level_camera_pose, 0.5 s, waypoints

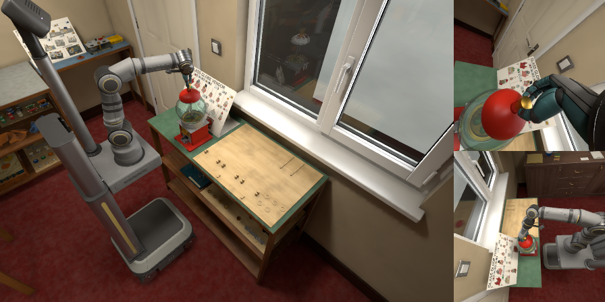R -194 735 1136, -1 100 -2, 5 2 100, 21, tips 11 23 104, 21 56 105, 6 56 105. Base. Camera 1920, 0 74 68, 100 0 0
R452684534499600498505502600021t500500500i500500500m500500500 B500500500

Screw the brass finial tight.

R451684534499600500598501521006t503514497i498492498m499493497
